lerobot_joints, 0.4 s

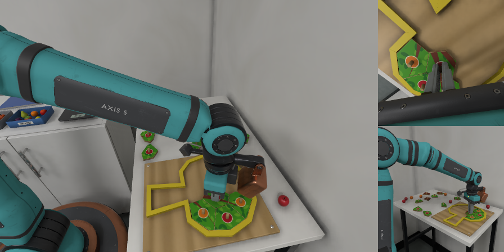R joints 37 1 113 0 66 17, 523 -344 30, 0 0 -100, 80 59 0, 7. Base. Camera 299 -536 483, 48 64 -60, 78 -62 -4
{"j1.pos": 36.7, "j2.pos": 0.7, "j3.pos": 113.0, "j4.pos": 0.3, "j5.pos": 66.1, "j6.pos": 16.7, "grip.pos": 6, "forward.pos": 0.0, "left.pos": 0.0, "turn_left.pos": 0.0}

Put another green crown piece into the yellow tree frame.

{"j1.pos": 36.8, "j2.pos": 0.7, "j3.pos": 113.0, "j4.pos": 0.2, "j5.pos": 66.2, "j6.pos": 16.7, "grip.pos": 20, "forward.pos": 0.1, "left.pos": 0.1, "turn_left.pos": 0.0}
